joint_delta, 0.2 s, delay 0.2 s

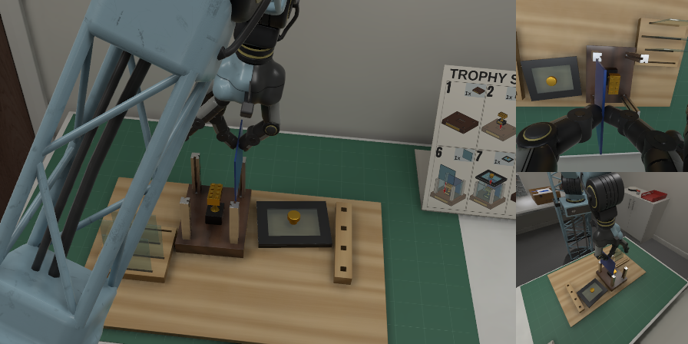R joints 29 33 30 102 -12 51 -95, 709 -45 244, -3 11 -99, -18 98 12, 0, tips 0 -11 175, 30 108 171, 0 8 178, -30 94 176. Torso joints 567. Camera -83 -277 963, 70 17 -70, 27 -96 3

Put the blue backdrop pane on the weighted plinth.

R498507497504496489502500t500526485i500500500m500458472r500500500
